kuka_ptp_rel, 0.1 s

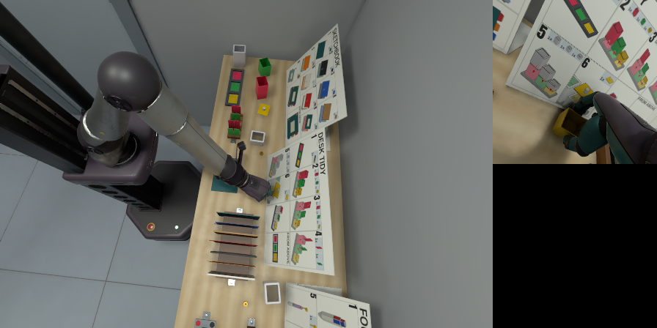R joints 11 39 -2 116 2 -13 1, 534 -96 33, 1 0 -100, 96 -27 1, 39, tips 15 19 124, 24 74 125, 6 74 125, -10 40 65, -21 39 59. Torso joints 671. Base. Camera 481 -316 881, 1 36 -93, 100 1 1

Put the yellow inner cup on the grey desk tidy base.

PTP_REL {A1 -0.04, A2 -0.11, A3 -0.03, A4 0.03, A5 0.02, A6 0.09, A7 0.00}
GRIP(23.2)
SET_thumb({thumb_x 0.6, thumb_y 3.8, thumb_z -2.3})
SET_index({index_x -0.2, index_y -2.8, index_z -0.6})
SET_middle({middle_x 0.0, middle_y -2.3, middle_z -1.2})
SET_ring({ring_x 0.0, ring_y 0.0, ring_z -1.6})
SET_little({little_x 0.2, little_y 0.0, little_z -1.4})
